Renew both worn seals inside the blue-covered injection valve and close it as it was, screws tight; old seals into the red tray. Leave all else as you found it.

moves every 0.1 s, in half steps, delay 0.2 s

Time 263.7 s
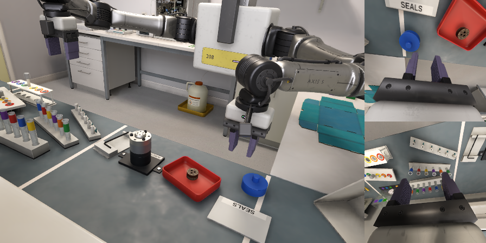C527 R410552440500600500588500453070e413528518 L541585372500600500413500549032e617542397

L523534489
L508522494
hold
L500504500
hold
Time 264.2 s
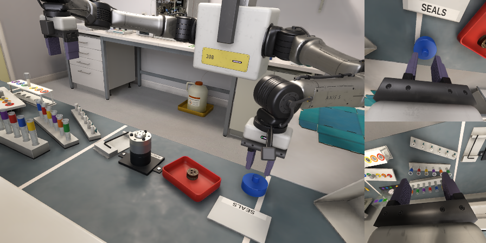C527 R410552440500600500588500453070e413528518 L550594368500600500412500547032e625546399

L500500500
L500500500
L501508498
L501520498
L500532500
L500536500
L500528500
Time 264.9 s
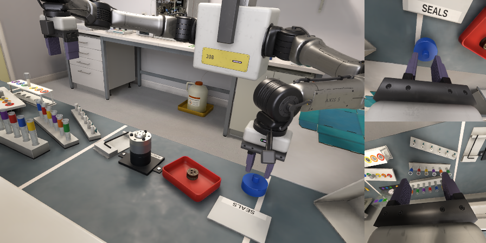C527 R410552440500600500588500453070e413528518 L550596368500600500412500547032e625547399

L500518500
hold
hold
L500500500500500500468
hold
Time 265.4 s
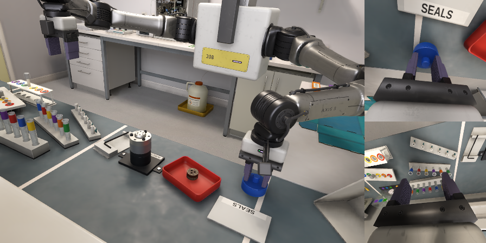C527 R410552440500600500588500453070e413528518 L550602368500600500412500547032e625550400

hold
hold
hold
hold
hold
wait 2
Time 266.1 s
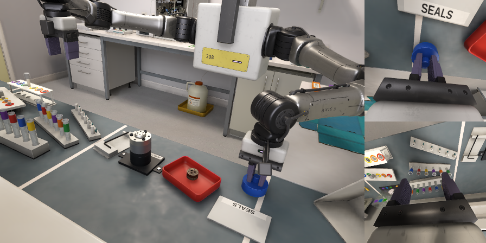C527 R410552440500600500588500453070e413528518 L550602368500600500412500547017e625550400

hold
L498486499
L496468501
L475442505
L452428512
L426430520
L410442523e422474487
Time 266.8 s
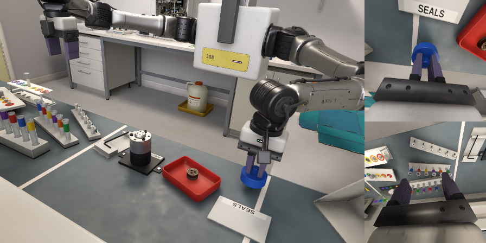C527 R410552440500600500588500453070e413528518 L547594368500600500412500547016e624547399

L401452526e411472488
L396460527
L396468529
L396466529
L392474528
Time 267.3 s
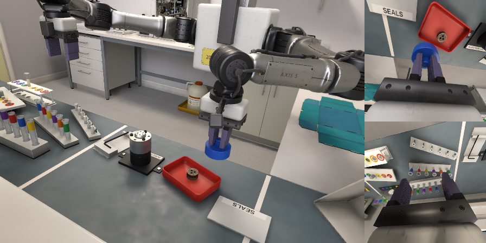C527 R410552440500600501588500453070e413529518 L522580375500600500412500547016e603541396

L392476528
L391482530e397484525
L394488528e393480532
L398494528
L410504523
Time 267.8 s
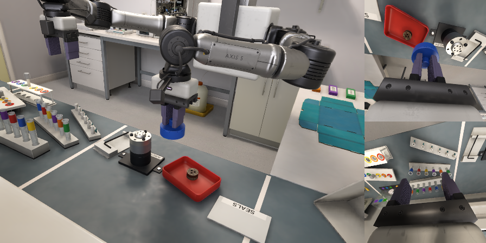C527 R410552440500600500588500453070e413528518 L497574382500600500412500547016e576537400

L437508517
R500500500 L466518508
L487520502
L494518500
L497510501
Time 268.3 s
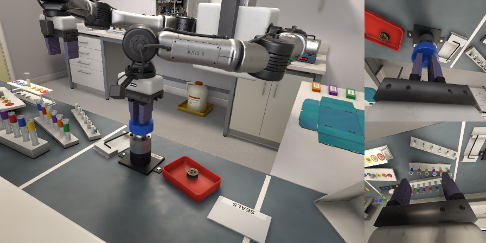C527 R410552440500600500588500453070e413528518 L477576387500600500412500547016e556536408

hold
L500500500
hold
hold
L500506500
L500514500
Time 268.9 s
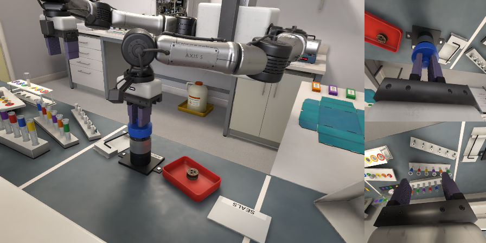C527 R410552440500600500588500453070e413528518 L476578387500600500412500547016e555538409

L500518500
L500514500
L500508500
hold
hold
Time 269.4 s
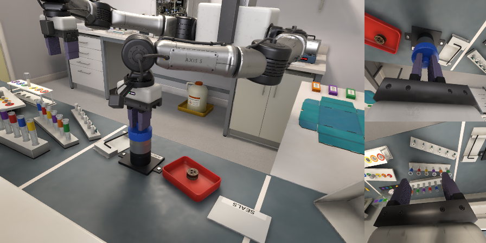C527 R410552440500600500588500453070e413528518 L476581387500600500412500547016e555539409

hold
L500506500
L500514500
L500518500
L500518500
L500516500
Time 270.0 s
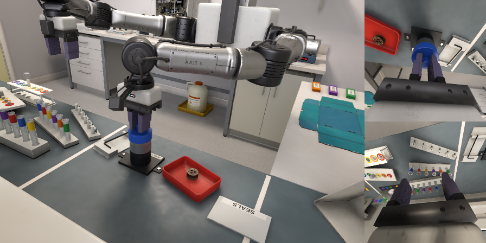C527 R410552440500600500588500453070e413528518 L476582387500600500412500547016e555540409

L500522500
hold
L500522500
hold
hold
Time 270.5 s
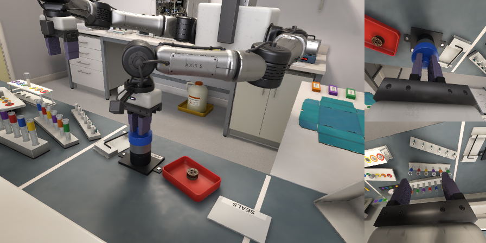C527 R410552440500600500588500453070e413528518 L476583387500600500412500547016e555541409

L500512500
L500502500
L500500500
L500498500
hold
hold
L500498500500500500511
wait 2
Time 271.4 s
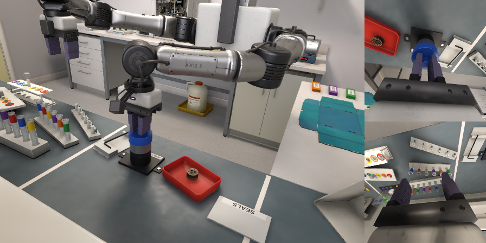C527 R410552440500600500588500453070e413528518 L476583387500600500412500547016e555541409

hold
hold
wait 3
L500488500
L500472500500500500540
L503446505500500500540e503464499
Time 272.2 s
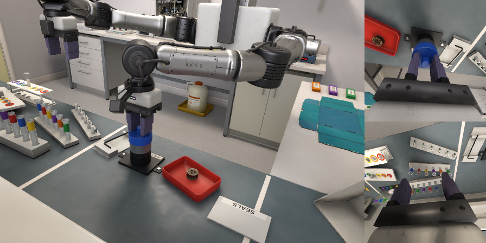C527 R410552440500600500588500453070e413528518 L476583387500600500412500547027e555541409

L505428510500500500540
L510422516500500500538
L512434521
L511452518
L506472508
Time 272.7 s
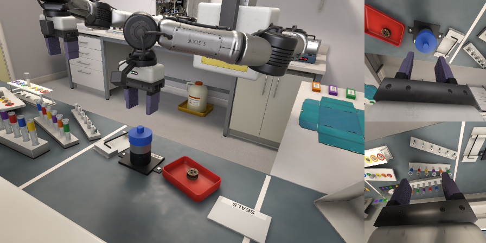C527 R410552440500600500588500453070e413528518 L478567390500600500412500547054e556533408

L501488503
hold
hold
hold
hold
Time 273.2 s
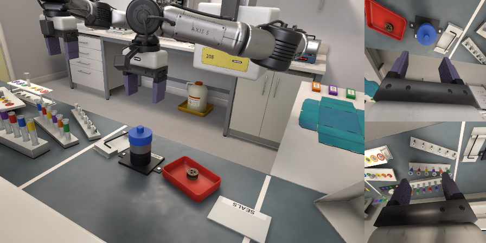C527 R410552440500600500588500453070e413528518 L479562391500600500412500547070e558530408

hold
hold
hold
hold
hold
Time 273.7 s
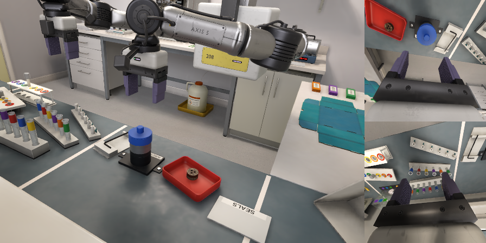C527 R410552440500600500588500453070e413528518 L479562391500600500412500547070e558530408

hold
hold
hold
hold
hold
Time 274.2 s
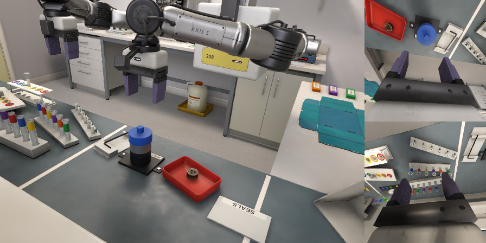C527 R410552440500600500588500453070e413528518 L479562391500600500412500547070e558530408

done
